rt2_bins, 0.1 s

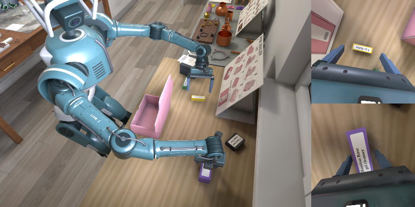R 608 -315 30, 4 21 -98, 99 -17 0, 68. L 584 94 70, -2 -37 -93, -100 4 0, 107. Base. Camera 479 -735 862, -11 66 -74, 99 11 -5

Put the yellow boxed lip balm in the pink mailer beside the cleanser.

0 128 128 128 129 128 128 107 128 128 128 128 128 128 8 128 128 128
